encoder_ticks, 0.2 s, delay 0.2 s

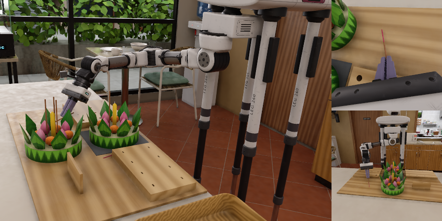R joints 81 80 -91 106 -102 55 5, 797 -180 41, 57 22 -79, 35 -94 -1, 2. Torso joints 630. Base. Camera 1108 1036 517, -50 -79 -34, -85 52 6
2974,2964,1018,3251,893,2669,2100,2,630,0,0,2048

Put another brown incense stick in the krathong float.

2972,2995,1069,3254,954,2721,2073,0,629,0,0,2048
